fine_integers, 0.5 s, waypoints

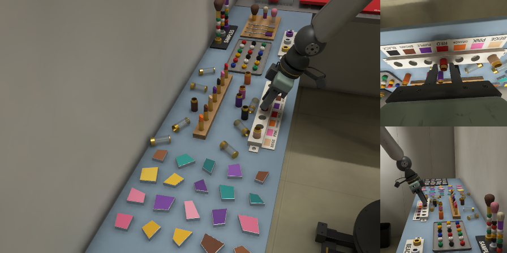R 592 111 44, 41 -1 -91, 0 100 -1, 29. Base. Camera 500 1000 689, 26 -72 -64, -95 -32 -3
59164,11143,4428,-57,27237,-93,2878,0,0,0

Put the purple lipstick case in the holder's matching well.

65862,9666,7415,-53,28411,-19,2878,6,1,0
